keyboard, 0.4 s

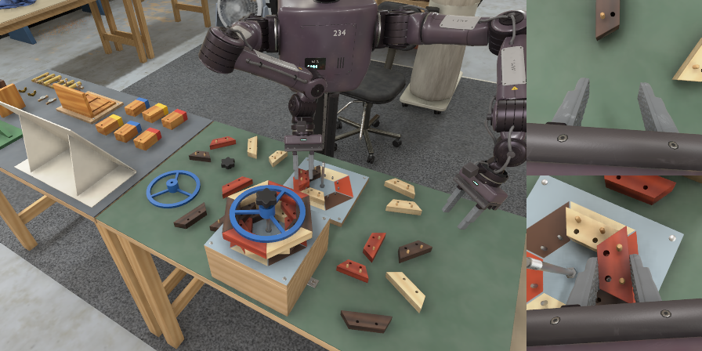R 80 759 870, -2 81 -59, -100 0 3, 32. L 449 740 665, -39 91 -11, -28 0 96, 52. Base. Camera 822, -4 65 76, 100 5 0

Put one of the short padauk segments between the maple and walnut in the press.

R> d3 f10 s1 e1 x32
